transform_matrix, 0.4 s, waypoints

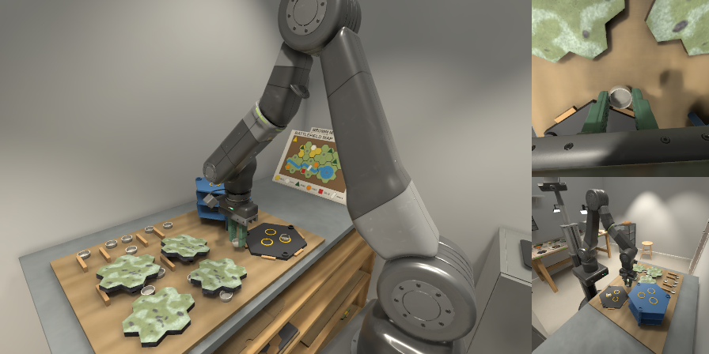R 505 32 54, 0 0 -100, 99 12 0, 28. Base. Camera -3 402 458, 70 -64 -32, -67 -75 5
matrix: -0.125 0.992 0.000 0.505 0.992 0.125 0.002 0.032 0.002 0.000 -1.000 0.054; gripper: 0.028
base: 0.000 0.000 0.000

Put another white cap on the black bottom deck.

matrix: -0.124 0.992 -0.003 0.508 0.992 0.124 0.001 -0.066 0.002 -0.002 -1.000 0.067; gripper: 0.024
